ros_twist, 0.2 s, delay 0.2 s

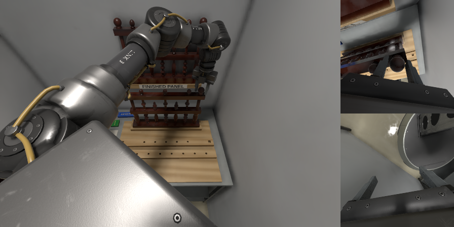R 10 -299 622, 1 2 -100, 1 100 2, 110. L 661 282 1119, 0 0 -100, 17 -98 0, 44. Base. Head 39 50. Camera 110 49 1609, 50 41 -77, 63 -78 0

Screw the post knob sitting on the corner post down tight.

right_twist: {linear: {x: 0.000, y: 0.000, z: 0.000}, angular: {x: 0.00, y: 0.00, z: 0.00}}
right_gripper: {position: 0.110}
left_twist: {linear: {x: 0.001, y: -0.001, z: 0.004}, angular: {x: 0.00, y: 0.00, z: -1.78}}
left_gripper: {position: 0.032}
cmd_vel: {linear: {x: 0.000, y: 0.000}, angular: {z: 0.00}}
head: {pan: 0.00, tilt: 0.00}
